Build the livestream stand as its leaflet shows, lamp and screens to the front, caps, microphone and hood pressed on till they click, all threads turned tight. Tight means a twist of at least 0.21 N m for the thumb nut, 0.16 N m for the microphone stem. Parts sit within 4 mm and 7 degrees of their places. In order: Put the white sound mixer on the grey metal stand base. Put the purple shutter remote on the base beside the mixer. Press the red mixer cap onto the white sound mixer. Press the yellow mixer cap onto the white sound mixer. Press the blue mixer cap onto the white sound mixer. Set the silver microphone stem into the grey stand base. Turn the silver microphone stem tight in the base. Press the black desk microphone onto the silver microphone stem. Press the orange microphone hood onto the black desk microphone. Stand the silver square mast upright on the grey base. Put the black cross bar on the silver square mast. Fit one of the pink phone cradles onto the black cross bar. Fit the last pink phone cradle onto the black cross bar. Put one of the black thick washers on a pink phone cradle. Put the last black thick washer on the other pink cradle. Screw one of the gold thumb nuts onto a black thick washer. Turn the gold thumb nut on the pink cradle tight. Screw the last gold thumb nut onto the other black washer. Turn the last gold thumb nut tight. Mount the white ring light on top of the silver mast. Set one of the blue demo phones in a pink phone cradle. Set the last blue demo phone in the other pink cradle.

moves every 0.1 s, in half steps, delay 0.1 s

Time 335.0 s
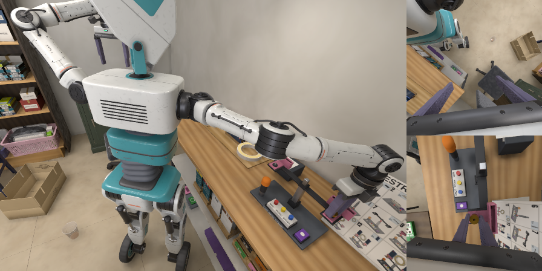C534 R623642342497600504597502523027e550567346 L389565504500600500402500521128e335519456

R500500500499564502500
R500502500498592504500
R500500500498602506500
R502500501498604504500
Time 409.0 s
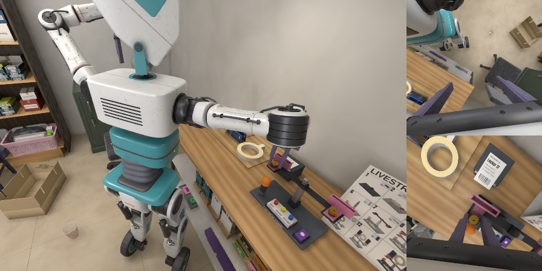C534 R591640402500600500586500449036e552554341 L408565511500600500408500538128e346520474

R500500500500396500500
R500500500500396500500
R500500500500394500500e502512498
R500500500500394500500
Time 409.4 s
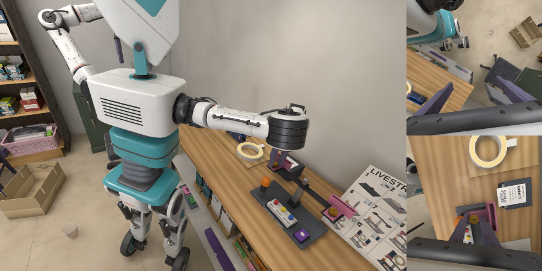C534 R591640402500600500596500527036e552556340 L408565511500600500408500538128e346519474

R500500500500396500500
R500500500498404500500
R500500500498428500500e502508500
R500502500500456502500
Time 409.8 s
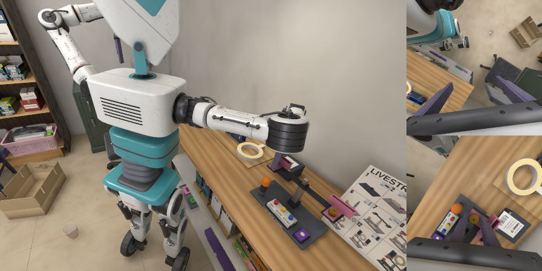C534 R592640402501600500549500587036e553557339 L408565511500600500408500538128e346519474

R500500500500480500500
R500500500500494500500
hold
R500500500500500500487
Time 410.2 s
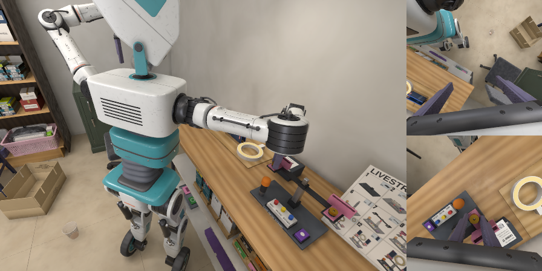C534 R592640402500600500530500595036e553558339 L408565511500600500408500538128e346520474

hold
hold
hold
hold
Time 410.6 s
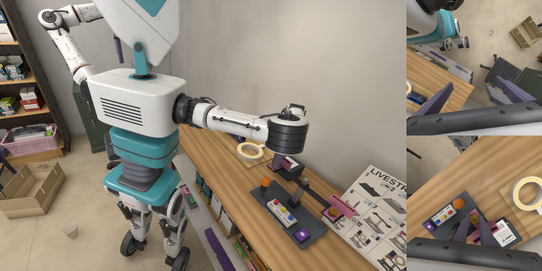C534 R592640402500600500530500596026e553558339 L408565511500600500408500538128e346520474

hold
R500500500500504500500
R500500500500518500500
R500500500500538500500
R500500500500568500500
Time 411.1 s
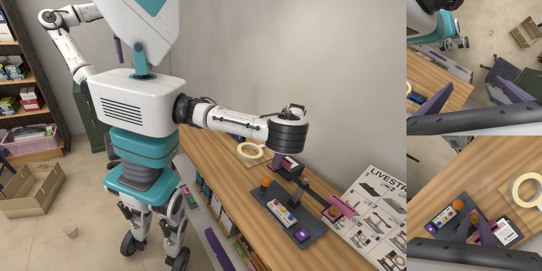C534 R592640402500600500539500592026e553558339 L408565511500600500408500538128e346520474

R500500500500592500500e500498500
R500500500500602500500
R500500500500604500500
R498500500500604500500e500494502
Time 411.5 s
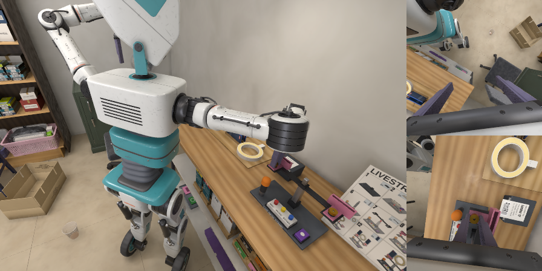C534 R592640402500600500589500545026e553557340 L408565511500600500408500538128e346519474

R500500500500606500500
R500500500500606500500
R500500500500604500500e498494500
R500500500500604500500
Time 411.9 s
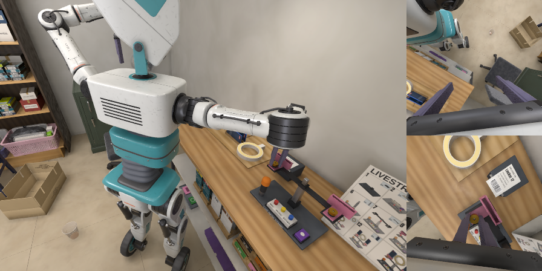C534 R592640402500600500594500467026e553555340 L408565511500600500408500538128e346519474

R500500498500604500500
R500500498500604500500
R500500500500604500500e500494502
R500500500500606500500
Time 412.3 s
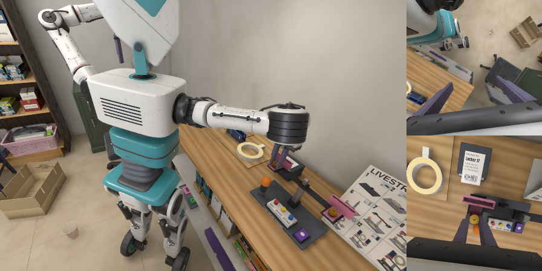C534 R591640402500600501542501409026e552553341 L408565512500600500408500538128e346519474

R500502500500606500500
R500500500500604500500e499490504
R500500500500604500500
R500500498500604500500
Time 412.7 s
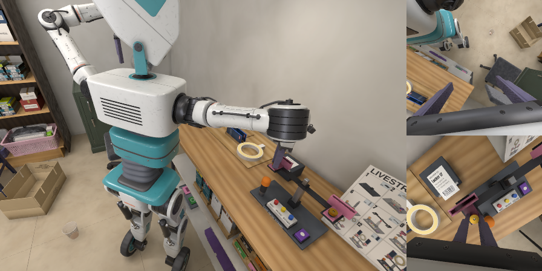C534 R591640402500600501463501407026e552551341 L408565512500600500408500538128e346519474

R500500498500604500500e501490506
R500500498500606502500
R500500498498606502500e503492507
R500502500498604500500
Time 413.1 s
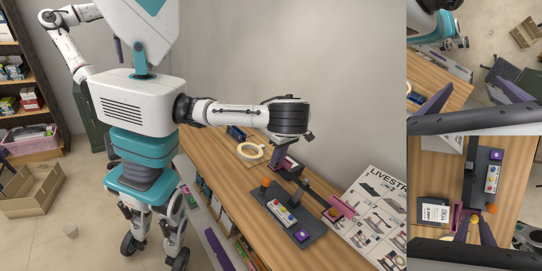C534 R591640402500600501407500463026e552548342 L408565511500600500408500538128e346519474

R500502500500598500500
R500500500500572500500
R500500500500544500500
R502500500500522500500
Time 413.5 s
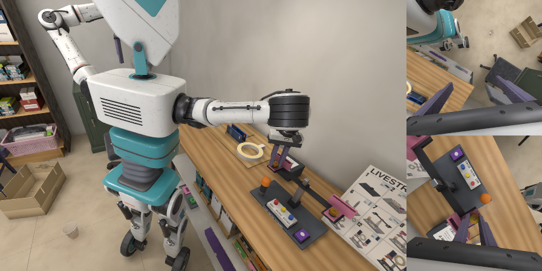C534 R591640402500600500403500524026e552545344 L408565511500600500408500538128e346519474

hold
hold
R500500500500498500510
hold
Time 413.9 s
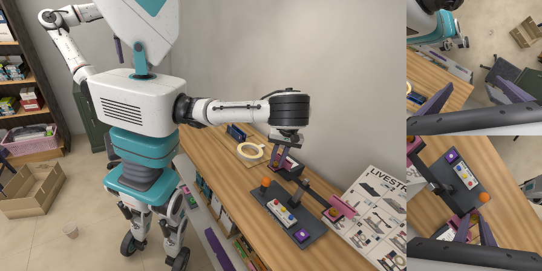C534 R592640402500600500405500530026e552545344 L408565511500600500408500538128e346519474

R500500500500500500500
hold
hold
R500500500500490500500
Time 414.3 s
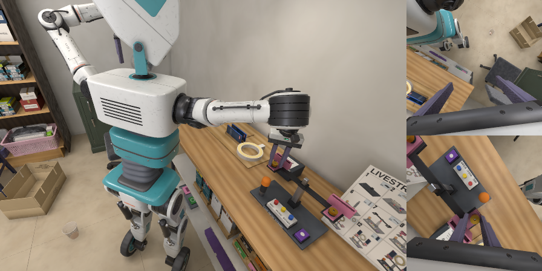C534 R592640402500600500405500530036e552545344 L408565511500600500408500538128e346519474

R500500500500474500500e501510494
R500502500500448500500
R500502500500418500500
R498500500500402500500
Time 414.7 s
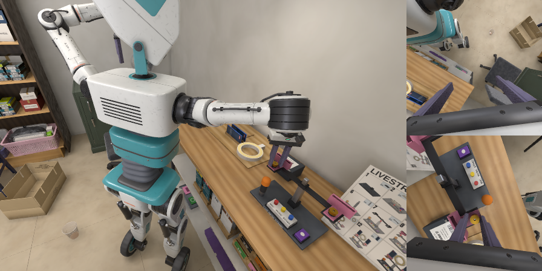C534 R592641402500600500400500500036e552546343 L408565511500600500408500538128e346519474

R500498500500396500500e500516492
R500500500500394500500
R500500500500396500500
R500500500500396500500
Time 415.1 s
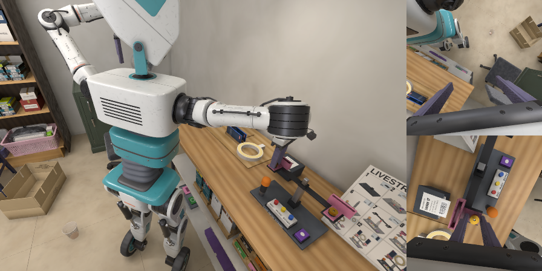C534 R591640402500600500430500428036e552549342 L408565511500600500408500538128e346519474

R500500500500396500500e501516494
R500500500500396500500
R500500500500396500500
R500500500500396500500
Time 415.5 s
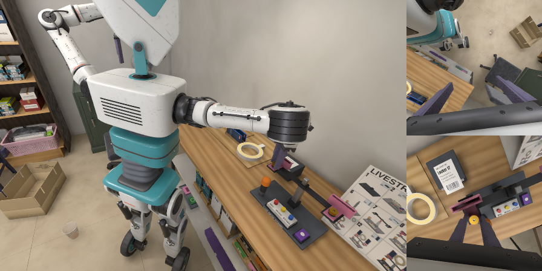C534 R592640402500600500503500400036e552552341 L408565511500600500408500538128e346519474

R500500500500394500500e499514494
R500500500500394500500
R500500500500396500500
R500500500500396500500
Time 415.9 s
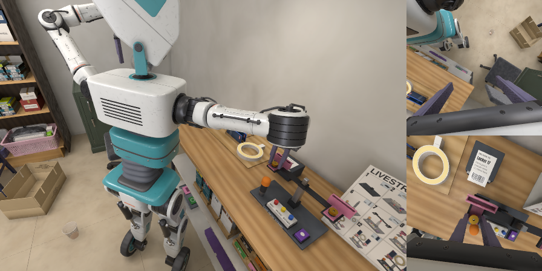C534 R592640402500600500574500433036e553554341 L408565511500600500408500538128e346520474

R500500500500396500500e501510496
R500500500500396500500
R500502500500396500500
R500500500500396500500e500510498
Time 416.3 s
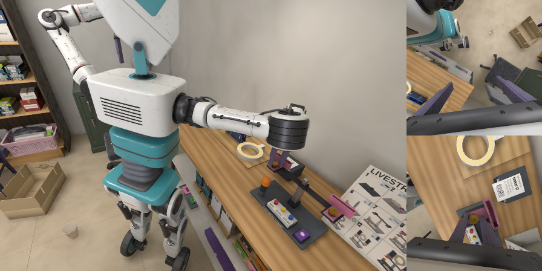C534 R592641402500600500600500507036e553556340 L408565511500600500408500538128e346519474

R500500500500396500500
R500500500500396500500
R500500500500396500500e500510498
R500500500500414500500
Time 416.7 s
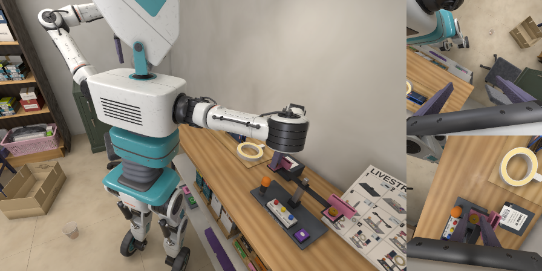C534 R592640402500600500564500577036e553557340 L408565511500600500408500538128e346519474

R500500500500442500500
R500500500500468500500
hold
hold
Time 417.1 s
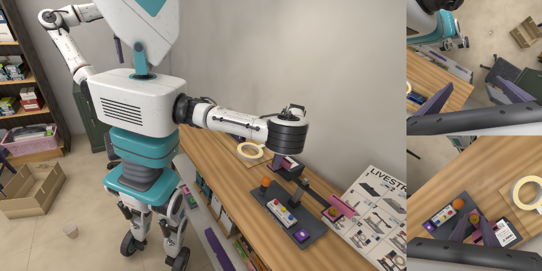C534 R591641402500600500530500595036e552558339 L408565511500600500408500538128e346520474

R500500500498500500479
hold
hold
hold
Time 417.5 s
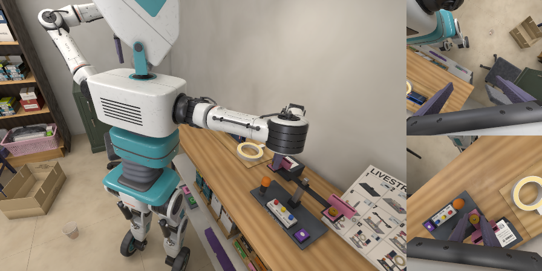C534 R591641402501600499530500595036e553558339 L408565512500600500408500538128e346520474

hold
hold
hold
R500500500500510500500
R500500500500526500500
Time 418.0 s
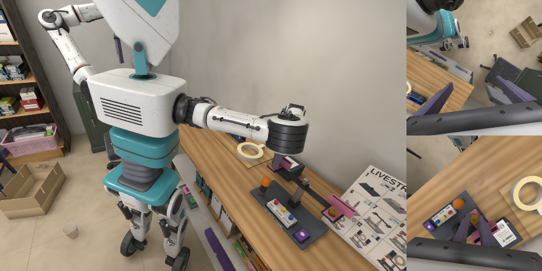C534 R591641402501600499531500595025e553558339 L408565511500600500408500538128e346520474

R500500500502552500500
R500500500502584500500e500500500
R500500500500602500500
R500500500500608500500
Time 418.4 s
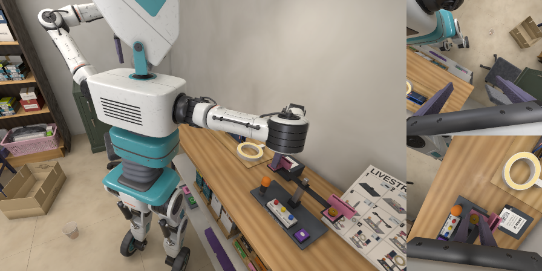C534 R591641402500600500573500569025e553558339 L408565511500600500408500538128e346519474

R500500500500608500500
R500500500500608500500e498494500
R500500500500608500500
R500500500500608500500
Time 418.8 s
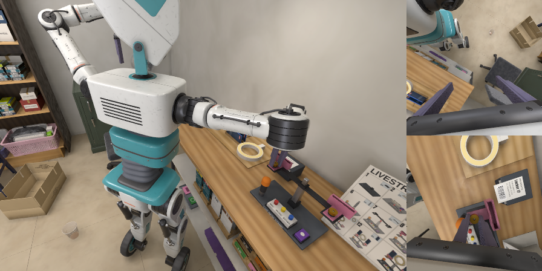C534 R591641402500600500600500493025e553556340 L408565512500600500408500538128e346519474

R500500500500610500500e498494500
R498500498500610500500
R500500498500608500500
R500500500500608500500
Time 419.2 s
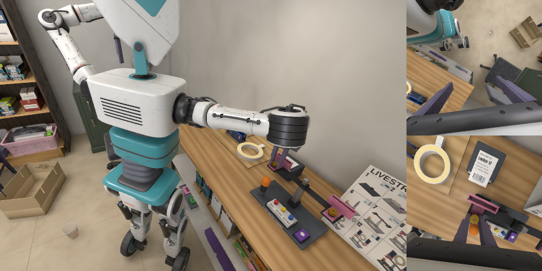C534 R591641402499600501561501421025e552554340 L408565511500600500408500538128e346519474

R500500500498608500500e500494502
R500500500498608500500
R500500500500608500500
R500500498500610500500e499488504
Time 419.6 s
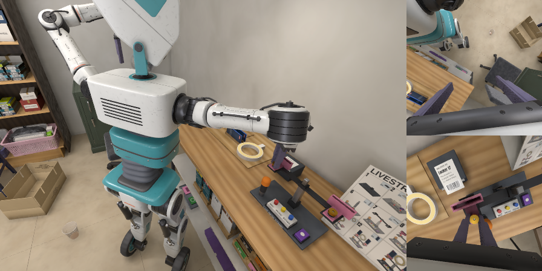C534 R592641402500600501483501401025e552552341 L408565511500600500408500538128e346520474

R498500498498590502500
R500500498498560502500
R500500498500534500500
R498500498500516500500
